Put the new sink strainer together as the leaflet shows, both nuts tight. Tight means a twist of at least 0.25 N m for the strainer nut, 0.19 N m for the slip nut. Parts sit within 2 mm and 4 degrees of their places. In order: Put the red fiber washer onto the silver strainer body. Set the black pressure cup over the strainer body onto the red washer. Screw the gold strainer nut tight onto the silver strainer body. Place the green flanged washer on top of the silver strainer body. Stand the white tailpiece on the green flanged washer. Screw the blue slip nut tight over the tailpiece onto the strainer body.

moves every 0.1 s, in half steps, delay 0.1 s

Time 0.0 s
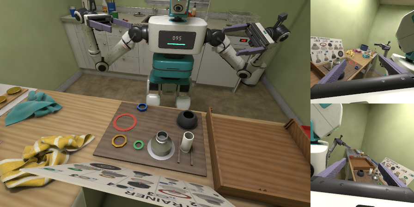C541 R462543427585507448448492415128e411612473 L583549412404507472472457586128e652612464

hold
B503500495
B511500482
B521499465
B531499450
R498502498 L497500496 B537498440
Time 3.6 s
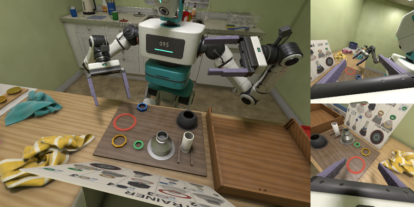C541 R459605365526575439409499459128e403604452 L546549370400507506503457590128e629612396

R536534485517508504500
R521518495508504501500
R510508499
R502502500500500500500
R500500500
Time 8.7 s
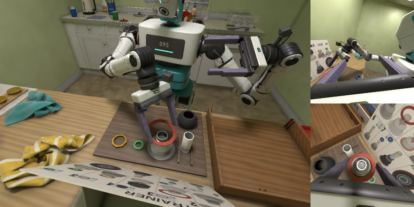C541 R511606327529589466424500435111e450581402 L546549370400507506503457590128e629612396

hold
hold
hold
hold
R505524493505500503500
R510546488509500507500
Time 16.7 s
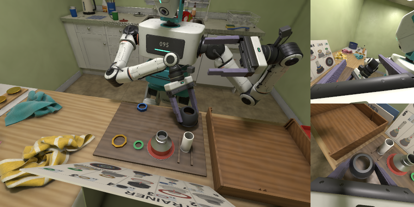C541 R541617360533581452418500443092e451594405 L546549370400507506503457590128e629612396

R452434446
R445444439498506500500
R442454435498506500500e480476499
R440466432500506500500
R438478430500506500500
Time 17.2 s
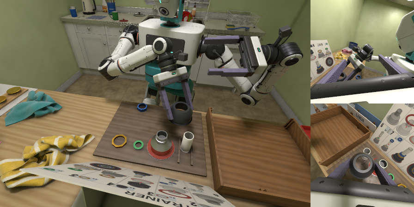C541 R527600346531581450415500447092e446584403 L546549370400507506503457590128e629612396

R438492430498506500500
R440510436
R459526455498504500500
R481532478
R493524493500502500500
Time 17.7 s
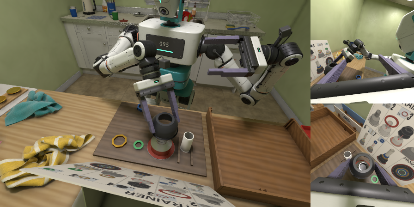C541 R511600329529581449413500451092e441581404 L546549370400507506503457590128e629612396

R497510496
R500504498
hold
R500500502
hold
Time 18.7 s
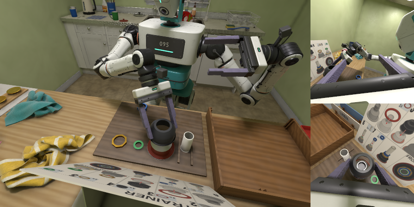C541 R511607328528581449412500452092e440584405 L546549370400507506503457590128e629612396

R500550502
R500542502
R500532500
R500526500
R498524500e503518506
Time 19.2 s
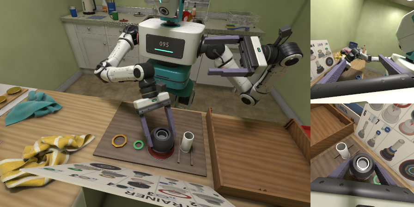C541 R511618328528581449412500452092e439591408 L546549370400507506503457590128e629612396

R500522500
R500522500
R500522500
R500520500
R500512500
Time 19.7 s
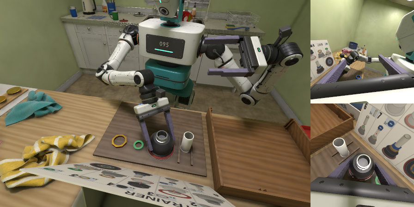C541 R511624328528581449412500452092e439595410 L546549370400507506503457590128e629612396

hold
hold
R500502500500500500518
hold
hold
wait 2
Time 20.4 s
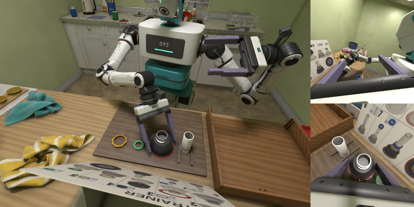C541 R511626328528581449412500452110e439596410 L546549370400507506503457590128e629612396

hold
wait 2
R490480516 L481512482499494492460
R478458533 L460524463500486484460
R469442549 L445532457501480480460
R460436560 L441540454501476476460
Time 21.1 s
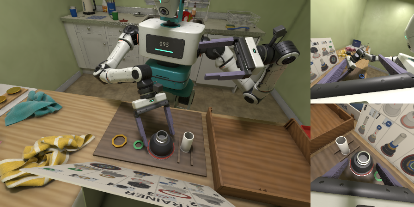C541 R507620333528581449412500452110e436595411 L540553365401515499493457590116e631609395

R455438567 L441542456502474473472
R453446567 L446538461504474473500
R465464551 L462526473503482481500
R478480531 L480516485501488490500
R485488520 L486512490501492492500
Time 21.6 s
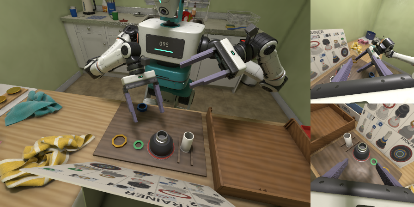C541 R497606349528581448412500452110e423591416 L527562355409536481467460585077e641587392

R484490518 L487508492501494494500
R485488520 L485508492501494494500e512446502
R485488520 L483510492503494492500e507442495
R485490520 L486512490503492492500e503446493
R473488534 L486516484503488490500e476504461
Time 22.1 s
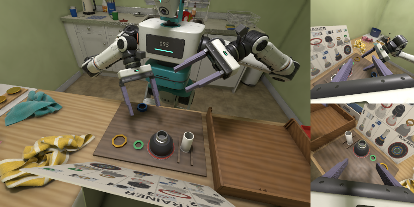C541 R492603354528581448412500452110e419590419 L522565353413543476458461582077e644572392

R459482550 L475524479506484485500
R448484562 L462530475509480480500
R441492569e452510557 L458532474509476477500
R441504569 L456532476510474474500
R455520553 L456534476513474476500
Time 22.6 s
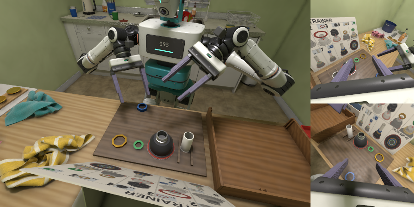C541 R480599370528581448412500452110e409591430 L514573347427559465438465570077e627577372

R472526532 L458536476513474476500
R488516514 L460536477515474478500
L461534479515474480500
L459534482517476479500
L459536484519476479500e416466480
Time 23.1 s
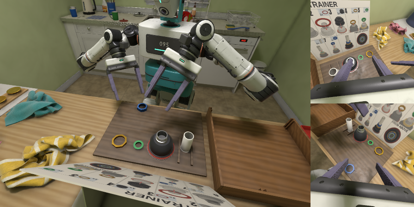C541 R474603376528581449412500452110e403594440 L502583341452578460416473547077e598572356

L457536484520476481500e429450486
L458534486518476483500e432450493
L456536488520476483500e431456498
L454538488522476485500e428466502
R500500500 L454538486522476487500e418482506
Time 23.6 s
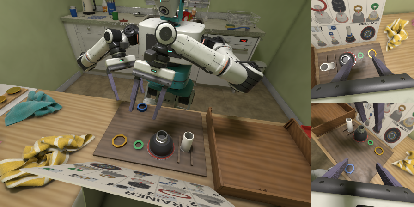C541 R474603376528581449412500452110e403593440 L490593337477592469404483521077e576561353

L450538489522474487500
L446542490523474489500
L444546492523476491500
R500500500 L443548494523478491500
L443548496523478493500
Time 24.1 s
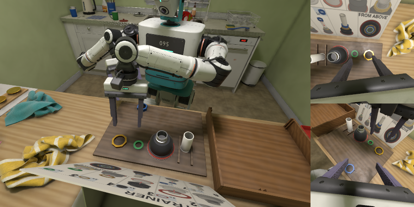C541 R474603376528581449412500452110e403593441 L475604334495599487400495495077e552558357

L456546500518482495500
L470538504512488498500
L482522503
L490510501502498502500
hold
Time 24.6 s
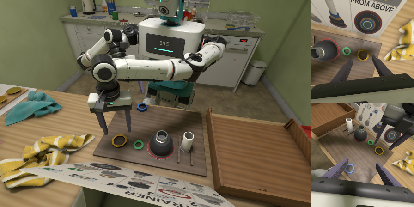C541 R474603376528581449412500452110e403593441 L466614334500600500402500482077e533560366

L500500500500500500500
L500500500
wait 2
L500504500
L500520498
L499540496500502500500
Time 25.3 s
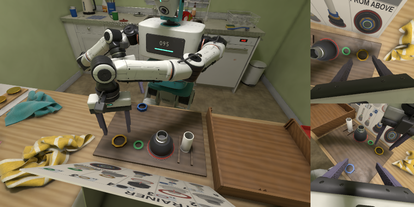C541 R474603376528581449412500452110e403593441 L466615334500600500402500482077e533560367

L497550496
L497550496500502500500
L498542498
L500532500
L500522500
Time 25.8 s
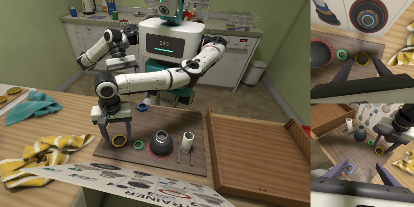C541 R474603376528581449412500452110e403593441 L465627334500600500401500483077e532566366

L500516498
L500510500500502500500
hold
hold
L500500500500500500475
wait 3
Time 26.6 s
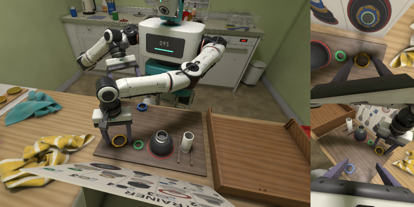C541 R474603376528581449412500452110e403593441 L466630334500600500401500484077e533568366

hold
hold
hold
hold
L502480500500490500490
L508462499500480500500
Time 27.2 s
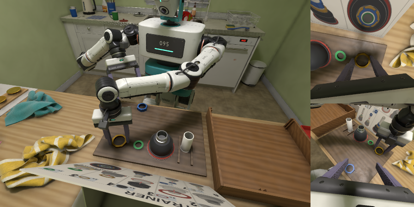C541 R474603376528581449412500452110e403593441 L466630334500600500401500483059e533568366

L518452497500474500500
L526452498500470500500
L532454497500466500500
L534462497500466500500
L536466497500466500500
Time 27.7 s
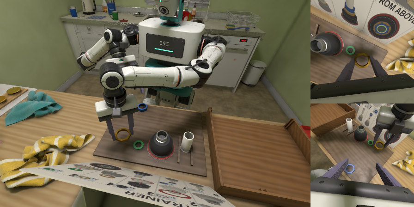C541 R474603376528581449412500452110e403593441 L472617333500600499410500456059e539564362

R501502496500500500518 L536470497502466500500
R513510478496494499500 L538472497502466500500
R528522458491488495500 L538476497500466500500
R538528444489484492500 L540478496500468500500e542482486
R546530437486480490500 L540480496502468500500e541474488
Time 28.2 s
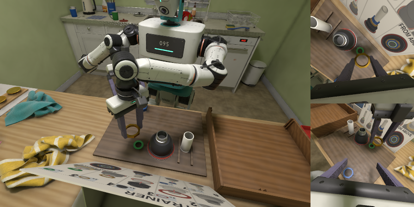C541 R479606370534578447415500447126e405596440 L482610332499600499429499429059e550562357

R547532433482478488500 L540480496502466500500e539474490
R547532433482476486500 L542482496500466498500e539472492
R549532434482474484500 L544484496500466498500e544476494
R550532436482474484500 L544486496500466500500e544482494
R550532436483476482500 L548488495500466500500e548484495
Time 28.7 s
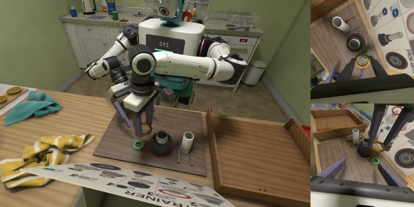C541 R492615351555565447430500428128e412606438 L494605331500600499456499410059e562555355

R550530436485476482500 L550492497502466500500e548480497
R548532441488476484500 L552496497502468500500
R546532443488478484500 L552504495500470500500
R540528452490484485500 L540514496500474500500
R531520463492490489500 L524520499502482500500
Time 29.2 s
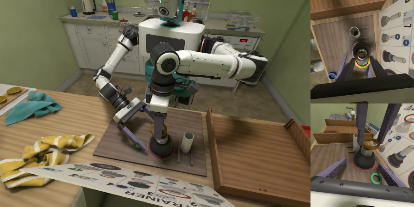C541 R505625335575548455448500415128e424613432 L508604329500600499485499401059e576552354

R523514477495492493500 L512516500502490500500
R518512483497494496500 L504508499
R516510486498496498500
R513510490498498498500
R507506495
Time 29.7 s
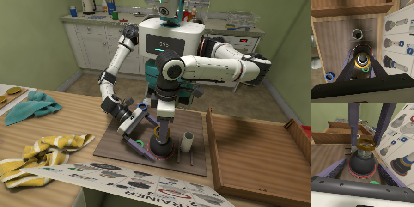C541 R511628329580543458454500411128e432614427 L510607329500600500492500400059e580554353

R502506498500500500500
hold
hold
R498506502500500502475
hold
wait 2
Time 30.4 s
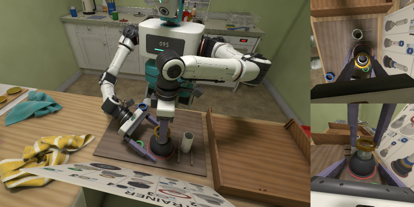C541 R511628328581541458454500411128e433615426 L510607329500600500492500400059e580554353

hold
hold
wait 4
L502502500500492500500
L502504498500484500500
L502508498500482500500
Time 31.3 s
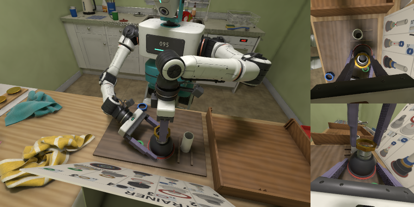C541 R511628328581541458454500411112e433615426 L510607329500600500494500400059e580554353

L500510498500484498500
L500510498
L500510500500496500500
L500514500
L500518500
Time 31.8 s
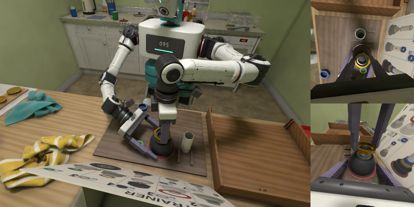C541 R511628328581541458454500411112e433615426 L510610329500600500506500400059e580555353

L500520500
L500518500
L500510500
hold
L502504500
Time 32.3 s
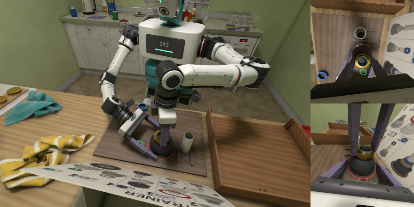C541 R511628328581541458454500411112e433615426 L510614329500600500506500400059e580557353

hold
L502504500498508500500
L502504500498544500500
L502504498500582500500
L500504498500600500500
L500504498498604500500
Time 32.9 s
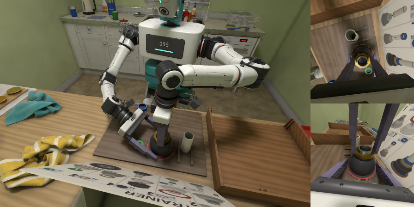C541 R511628328581541458454500411112e433615426 L510614329500600500465500406059e580557353

L500504500500604500500
L500504500500604500500
L500504500500604500500
L500504500500604500500
L502504500500602500500
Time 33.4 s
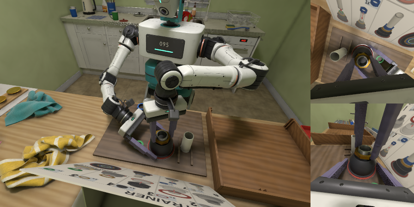C541 R511628328581541458454500411112e433615426 L510614328500600500403500477059e580558353

L502504502500602500500
L502504502500604500500
L502504502500604500500
L502504502500604500500
L502504502500604500500
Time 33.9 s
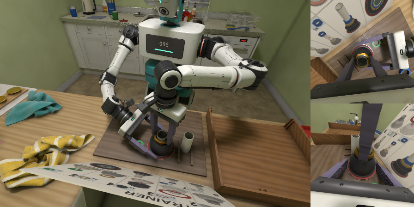C541 R511628328581541458454500411112e433615426 L509614329500600499427500568059e579559353

L504504501502604500500
L504504501502604498500
L504504501500602498500
L504504501500602498500
L504504501500604498500
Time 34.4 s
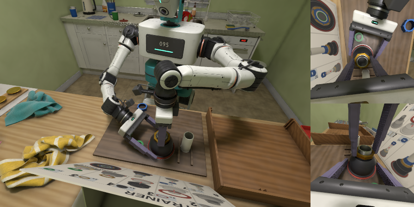C541 R511628328581541458454500411112e433615426 L509614329500600499516501599059e579560353

L504504499500604498500
L506504499500602498500
L506504499500602498500
L506504499500604498500e500494500
L504504499500604498500
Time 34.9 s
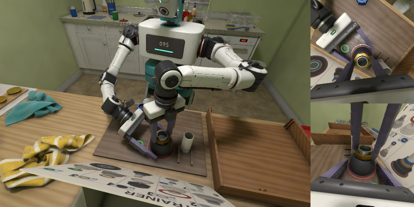C541 R511628328581541458454500411112e433615426 L509614330499600500591500542059e580560353

L504504497500602498500
L504504497500602498500
L504504497498604498500
L504504497498604498500
L504504497500602498500
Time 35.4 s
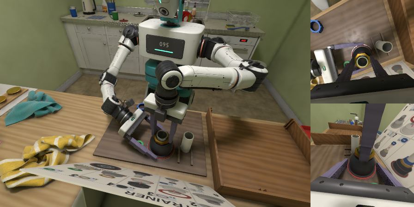C541 R511628328581541458454500411112e433615426 L510614329500600500585500448059e580560353

L502504498500596500500
L502504498498560500500
hold
hold
hold
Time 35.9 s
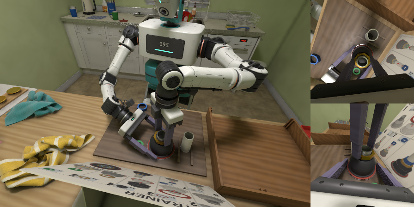C541 R511628328581541458454500411112e433615426 L510614329500600500545500411059e580560353

L502504498500502500515
hold
hold
hold
hold
hold
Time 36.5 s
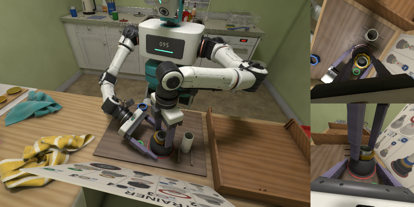C541 R511628328581541458454500411112e433615426 L510615329500600500544500410074e580561353

L498500500498476500500
L498500500498434500500
L500500500500406500500
L500500500500400500500
L500500500500398500500
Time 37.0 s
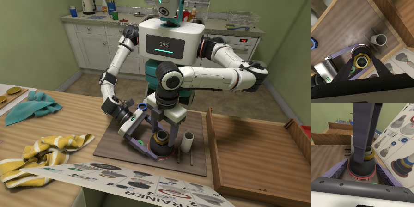C541 R511628328581541458454500411112e433615426 L510615329500600499578500437074e581560353

L500500500500398500500
L500500500500398500500
L498500498500398500500e498494500
L500500498500398502500
L500500500500398502500
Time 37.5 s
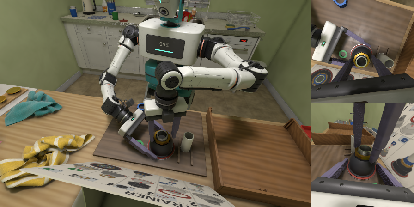C541 R511628328581541458454500411112e433615426 L510615329501600499596500529074e580560353

L500500500500398500500
L500500500500398500500
L500500500500398500500
L500500500500398502500
L500500500500398500500
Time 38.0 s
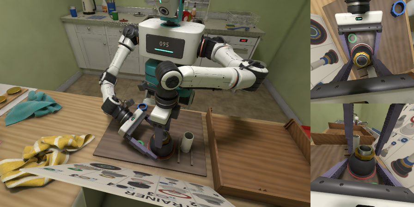C541 R511628328581541458454500411112e433615426 L510614329500600500529500596074e580560353

L500500500500398500500
L498500500500398500500e502490502
L500500498500398500500
L502500498500398500500
L500500500500398500500
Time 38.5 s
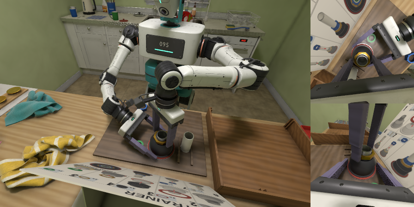C541 R511628328581541458454500411112e433615426 L510614329500600500436500577074e580558353

L500500500500398500500
L500500500498398500500
L500500498498398500500
L500500498500398500500
L498500500500398500500
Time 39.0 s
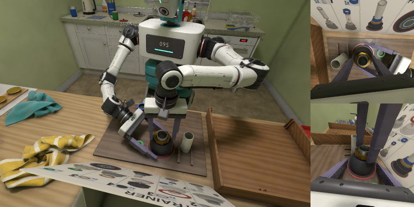C541 R511628328581541458454500411112e433615426 L510614329500600499401500490074e580558353

L498500500500398500500
L500500500500398500500
L500500500500398500500
L500500500500422500500
L500500500500464502500
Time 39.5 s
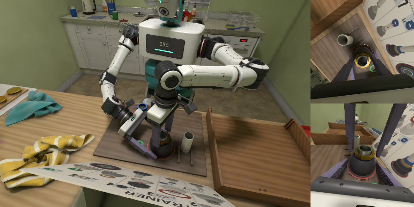C541 R511628328581541458454500411112e433615426 L510614329500600500453500412074e580557353

hold
L500500500500500500500
L500500500500500500478
hold
hold
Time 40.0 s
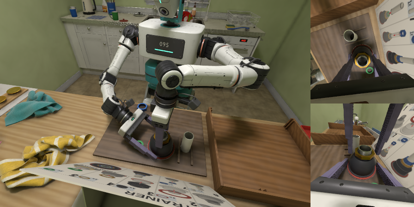C541 R511628328581541458454500411112e433615426 L510614329500600500468500405074e581557353

hold
R498506500
hold
L500500500500524498500
L500500500500566498490
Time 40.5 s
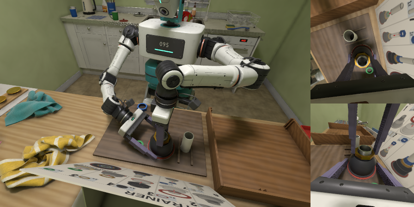C541 R511628328581541458454500411112e433615426 L510614329500600499466499406059e581557353

L500500500500594500500
L500500500502600498500
L500500502500602498500
L500502502500604500500
L500502502502602498500
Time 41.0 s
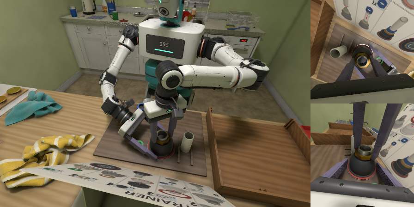C541 R511628328581541458455500411112e433615426 L510614329499600499405499468059e580558353

L502502502500602498500
L502502502500602498500
L502502502500602498500
L504502501500602498500
L504502501500602498500
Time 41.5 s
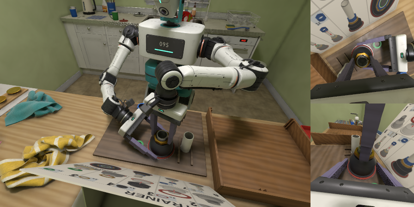C541 R511628328581541459455500411112e433615426 L509614329499600500420500561059e580559353

L504502501500602498500e500494500
L504502499500604498500
L504502499500604498500
L506502499500602498500
L506502499498600498500
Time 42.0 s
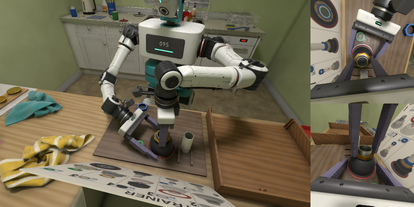C541 R511628328581541459455500411112e433615426 L509614329500600500507500600059e580559353

L506502497498602498500
L506502497500602498500
L504502497500602498500
L503502495498602500500
L503502495498602500500
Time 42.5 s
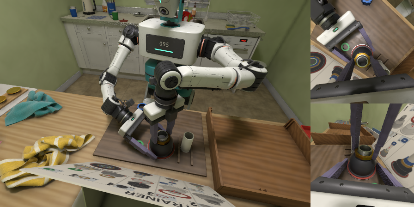C541 R511628328581541459455500411112e433615426 L509614329500600500587500549059e580560353

L503502495498602500500
L503502495500602500500
L501502496500600500500
L501502496500600500500
L501502496500602500500
